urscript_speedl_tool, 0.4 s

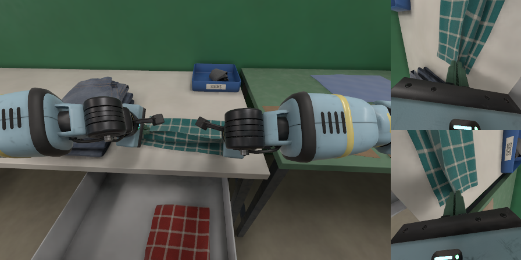R 105 357 355, 7 76 65, 10 -65 75, 2. L -165 352 390, 7 75 66, -11 66 -74, 2. Base. Head 0 42. Camera 1232, 0 67 74, 100 0 0

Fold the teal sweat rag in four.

speedl(in_tool([-0.002, -0.043, 0.016, -0.05, 0.01, 0.00]), a=5) # right
rq_move(247) # right
speedl(in_tool([0.002, 0.043, 0.014, 0.05, 0.01, -0.01]), a=5) # left
rq_move(247) # left
set_base([0.000, 0.000, 0.000])
set_head([0.00, 0.00])
